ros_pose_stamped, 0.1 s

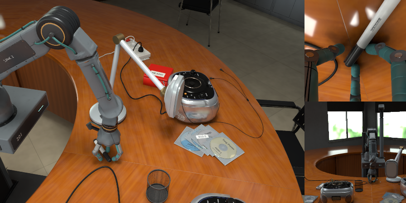R 508 5 796, -8 -9 -99, 70 70 -12, 43, tips 0 -30 147, 25 15 146, -25 15 146. Camera 750 -671 1663, -8 77 -63, 99 15 6
pose: {position: {x: 0.5078, y: 0.0050, z: 0.7964}, orientation: {x: -0.383, y: -0.922, z: 0.055, w: 0.019}}
gripper: {position: 0.0429}
thumb: {thumb_x: 0.0000, thumb_y: -0.0298, thumb_z: 0.1465}
index: {index_x: 0.0250, index_y: 0.0152, index_z: 0.1462}
middle: {middle_x: -0.0250, middle_y: 0.0152, middle_z: 0.1464}

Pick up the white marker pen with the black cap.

pose: {position: {x: 0.5061, y: 0.0035, z: 0.7921}, orientation: {x: -0.383, y: -0.922, z: 0.057, w: 0.020}}
gripper: {position: 0.0443}
thumb: {thumb_x: 0.0000, thumb_y: -0.0299, thumb_z: 0.1464}
index: {index_x: 0.0259, index_y: 0.0151, index_z: 0.1469}
middle: {middle_x: -0.0260, middle_y: 0.0151, middle_z: 0.1469}
